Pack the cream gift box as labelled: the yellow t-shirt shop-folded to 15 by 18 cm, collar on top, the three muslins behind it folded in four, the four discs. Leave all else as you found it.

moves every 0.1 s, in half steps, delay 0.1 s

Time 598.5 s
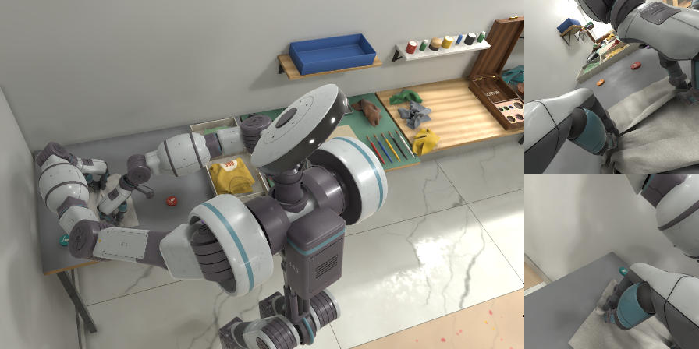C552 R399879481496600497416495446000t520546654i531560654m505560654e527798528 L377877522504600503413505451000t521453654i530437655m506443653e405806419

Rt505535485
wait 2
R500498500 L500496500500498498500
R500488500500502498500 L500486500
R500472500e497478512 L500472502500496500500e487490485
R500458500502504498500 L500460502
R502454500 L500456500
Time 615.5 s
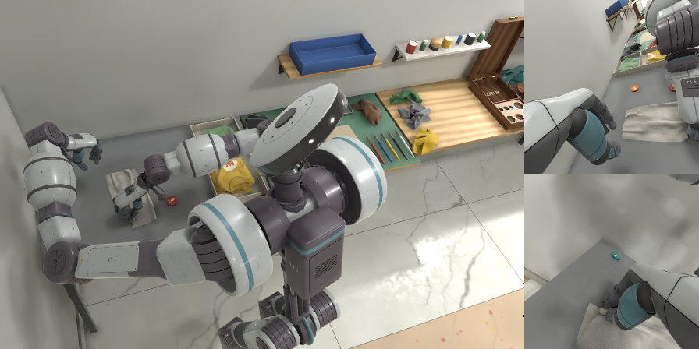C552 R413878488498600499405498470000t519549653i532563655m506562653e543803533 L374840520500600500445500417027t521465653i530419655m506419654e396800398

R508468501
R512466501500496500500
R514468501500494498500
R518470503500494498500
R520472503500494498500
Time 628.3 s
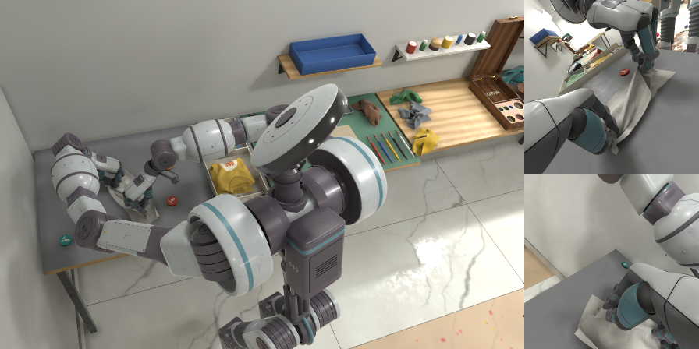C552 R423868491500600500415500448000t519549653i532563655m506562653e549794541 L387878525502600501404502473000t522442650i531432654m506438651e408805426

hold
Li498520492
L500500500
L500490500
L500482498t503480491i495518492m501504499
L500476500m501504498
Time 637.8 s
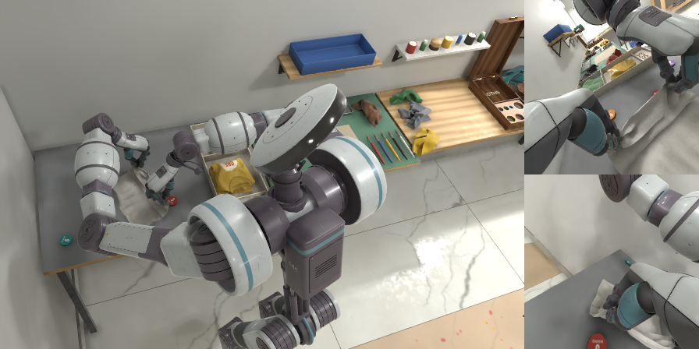C552 R444865500500600500417500445000t519549653i532563655m506562653e570791547 L416862541500600500409500459000t522454654i531437655m506440654e411809426

R521520514 L525524518500494500500
R519524513 L521528518502494500500
R519528515 L521530516502494500500
R517524513 L517526513
R511518511 L511520511500496500500
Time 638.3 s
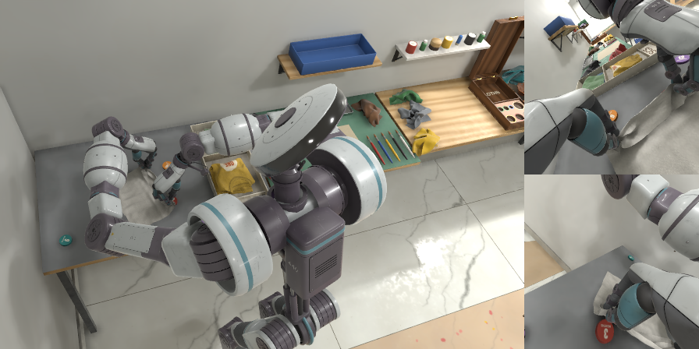C552 R449871503500600500417500445000t519549653i532563655m506562653e575792547 L421869545500600500411500455000t522454654i531437655m506440654e415812428

R506510504 L506512504
hold
hold
hold
hold
hold
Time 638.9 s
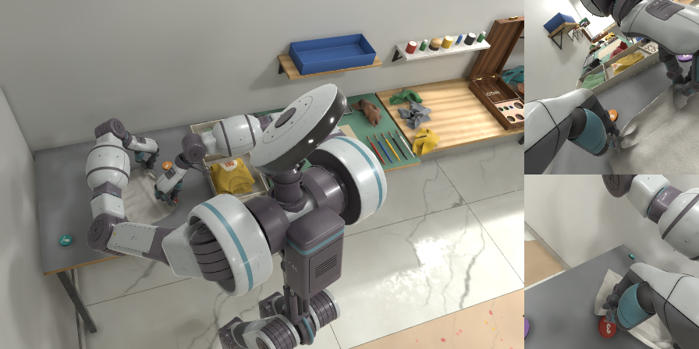C552 R449872503500600500417500445000t519549653i532563655m506562653e575793547 L421870546500600500411500454000t522454654i531437655m506440654e415813428

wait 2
R496492496 L496492496500502500500
R493482491 L493482491
R487472485 L487472487500504500500
R483468481 L481470481500506500500
R482472477 L480472478500508500500
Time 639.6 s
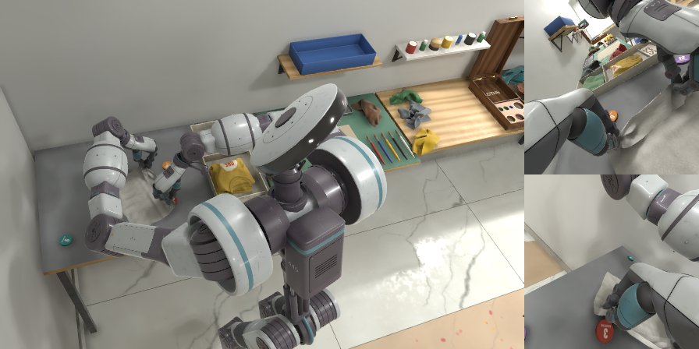C552 R446866500500600500417500445000t519549653i532563655m506562653e573791548 L418864542499600500410500457000t522454654i531437655m506440654e413811426

R480478478 L476480478500508500500
R477490480498500502500 L474490478498508500500
R473496482496500506500e482504495 L470496478
R471502480493500508500 L468498478498504500500
R471502480495500510500 L464500475500504500500
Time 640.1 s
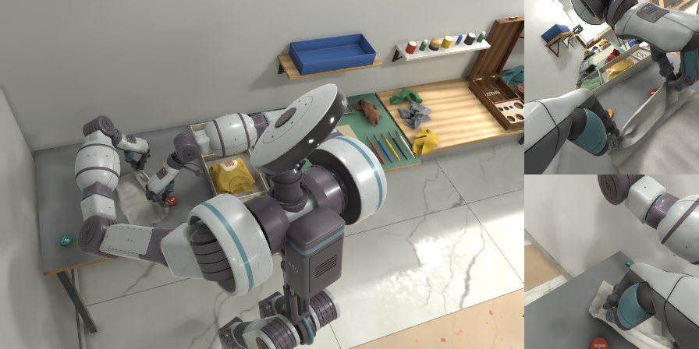C552 R440864495496600497417495445000t519549653i532563655m506562653e568792547 L411862537499600500407499462000t522454654i531437655m506440654e410809423

R473504480495500510500 L464502475
R473508482493500510500 L466504477500502500500
R473512484493500512500 L469510480
R477518484493500512500 L473518482e491494489
R483520487495500510500 L477522484
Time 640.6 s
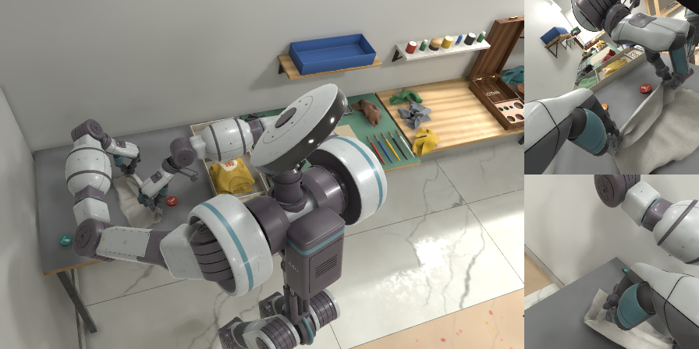C552 R434867491489599492417486445000t519549653i532562655m506562653e566798543 L404865532500600500407500463000t522454654i531437655m506440654e408808420

R487514491496500506500 L483518489
R492508495498500504500 L492510493
hold
hold
hold
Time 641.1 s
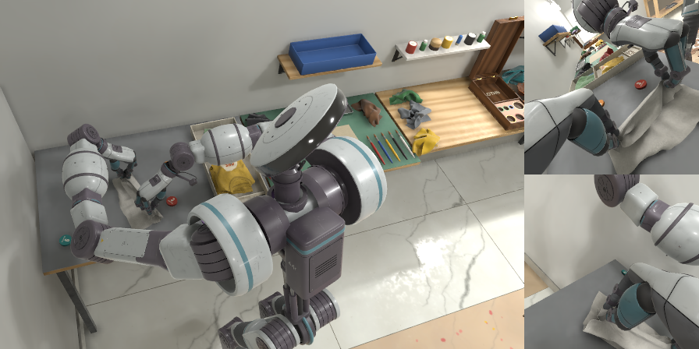C552 R432869490486598490418483446000t519549653i532562655m506562653e566800542 L402867530499600500407499463000t522454654i531437655m506440654e407808419

L500500500
hold
R502500500
R506496502500500498500 L506496504
R512492507502500496500 L513492511
R517486511502500496500 L521486518500498500500
R523486514504500494500 L527486520500496500500
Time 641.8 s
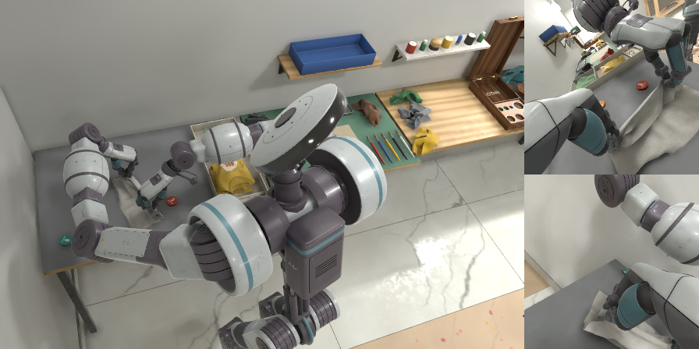C552 R434867491487599491418485445000t519549653i532562655m506562653e567799543 L404866532500600500407500463000t522454654i531437655m506440654e408808420

R525490518504500494500 L531490520500496500500
R525494518504500494500 L530494522500496500500
R525500518502500494500 L528502522500496500500
R525504518502500494500e513484511 L530506522500496500500
R527508518502500494500 L531512520500496500500
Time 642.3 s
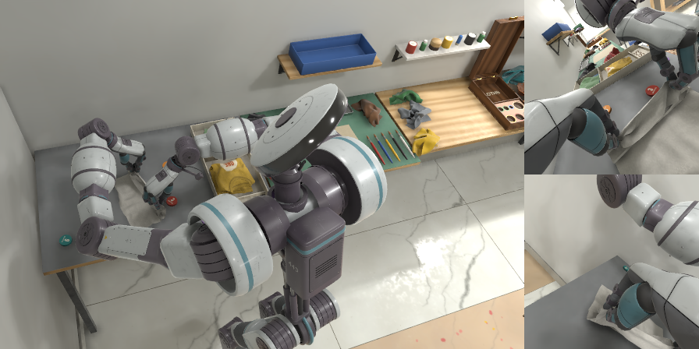C552 R441867496493600495417491445000t519549653i532563655m506562653e571795545 L412865538500600500409499459000t522454654i531437655m506440654e410809423

R527512518504500494500 L529516520500496500500
R525516514504498494500 L529520520
R523516514504498494500 L529520518502498500500
R521518514505500492500 L527522518
R517518513 L525524516
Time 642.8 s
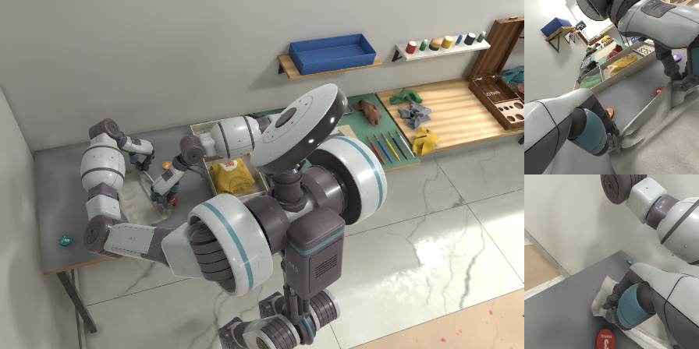C552 R447870499497600498417497445000t519549653i532563655m506562653e574794547 L418869542500600500410500457000t522454654i531437655m506440654e414812426

R511516509502500494500 L521520514
R510514507502500496500 L515516509
R504508502
hold
hold
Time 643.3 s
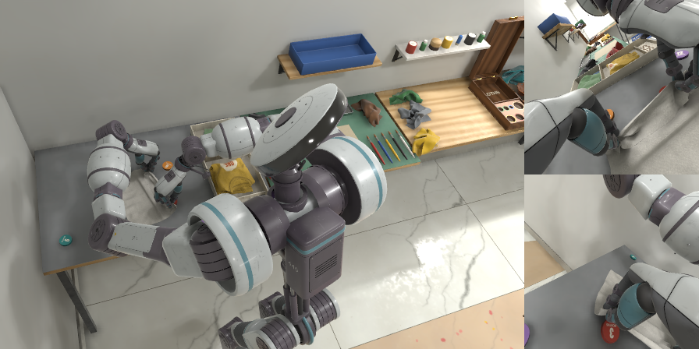C552 R449873501500600499417499445000t519549653i532563655m506562653e575794547 L422873544499600500410500457000t522454654i531437655m506440654e416813428

hold
hold
R494498496 L496500498
R489496491 L492500495
R479496484 L486502493
R473498482 L483502489
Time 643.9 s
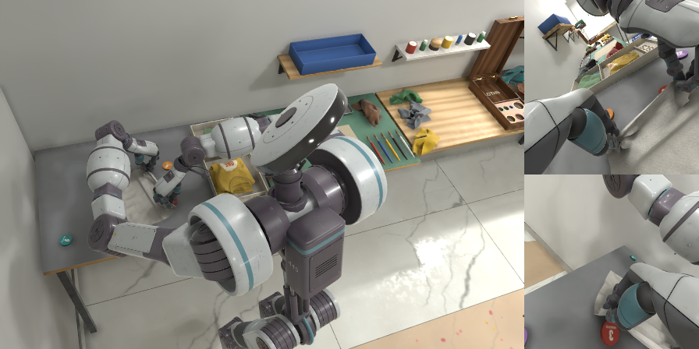C552 R447872500500600499417499445000t519549653i532563655m506562653e573794546 L421872544499600500410500457000t522454654i531437655m506440654e416813427

R469498480 L483502489
R467498480 L483502489
R469502480e464500493 L485504489
R469504480500500500500 L483506489
R471508482 L485506489
